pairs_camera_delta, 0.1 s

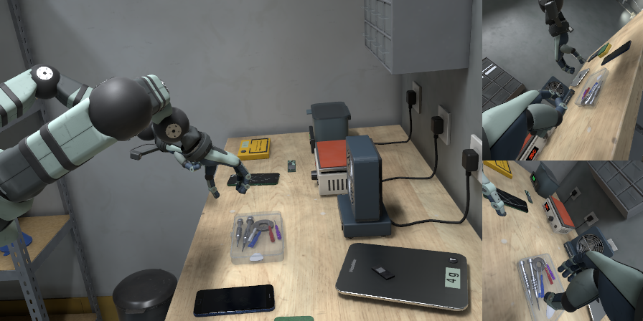R -29 64 1057, 13 92 36, 92 -25 31, 40, tips 13 14 104, 18 66 105, 3 66 105, -11 66 102. L -106 37 1236, 49 87 5, -67 34 66, 0, tips 27 -65 79, 24 -92 102, 4 -33 54, -8 -32 50. Camera 565, -11 -93 -36

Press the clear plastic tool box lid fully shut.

R: position x=-8 y=-12 z=-3 rotation rx=-0.1 ry=+0.0 rz=+0.1 grip=-1 thumb thumb_x=+0 thumb_y=+0 thumb_z=+0 index index_x=+0 index_y=+0 index_z=+0 middle middle_x=+0 middle_y=+0 middle_z=+0 ring ring_x=+0 ring_y=+0 ring_z=+0 | L: position x=+0 y=+0 z=+0 thumb thumb_x=+0 thumb_y=+0 thumb_z=+0 index index_x=+0 index_y=+0 index_z=+1 middle middle_x=+0 middle_y=+0 middle_z=+0 ring ring_x=+0 ring_y=+0 ring_z=+0
